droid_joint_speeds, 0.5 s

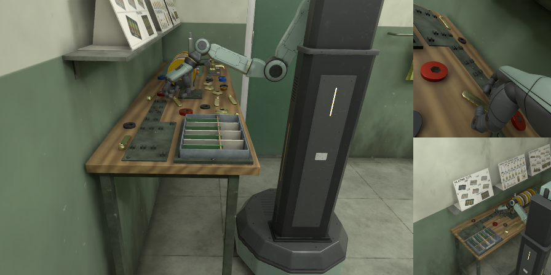R joints -82 18 93 19 -76 -28, 78 603 18, -2 3 -100, -37 93 4, 23, tips 22 27 129, 22 85 131, 8 52 90, -14 49 79. Torso joints 672. Base. Camera -1164 485 407, 90 -2 -43, -1 -100 2

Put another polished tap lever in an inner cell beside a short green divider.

[0.00, -0.01, -0.09, 0.01, 0.10, -0.03, 0.89, 0.000, 0.011, 0.000, 0.002, -0.018, 0.000, 0.000, 0.000, 0.000, 0.000, 0.000, 0.000, 0.000, 0.000, 0.000, 0.000]
